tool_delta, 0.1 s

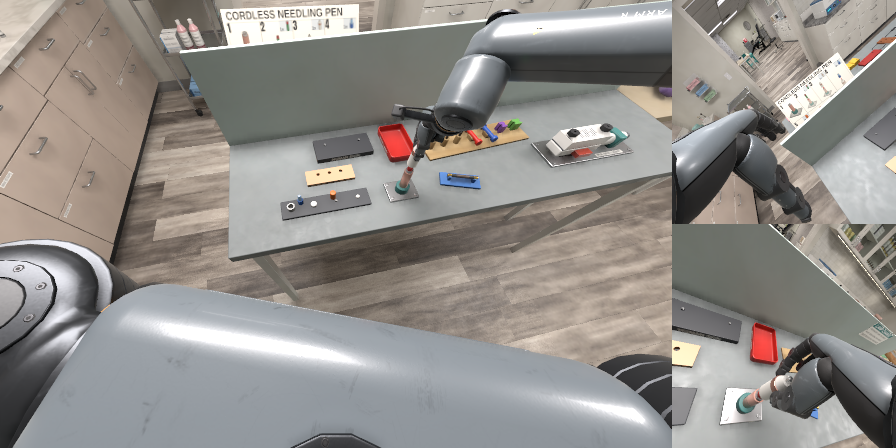R 198 384 408, 1 100 1, 28 -1 96, 11, tips 18 27 124, 25 64 125, 6 45 63, -14 43 56. L -278 100 441, 1 100 0, 9 0 -100, 96, tips 17 13 122, 29 -106 123, 6 -107 125, -18 -107 121. Base. Head 10 62. Camera 551, 0 88 47, 100 0 0

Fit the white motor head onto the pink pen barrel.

R500500500500500500489t503511498i499490497m500500501r500500500 L500500500 B500500500 E500499
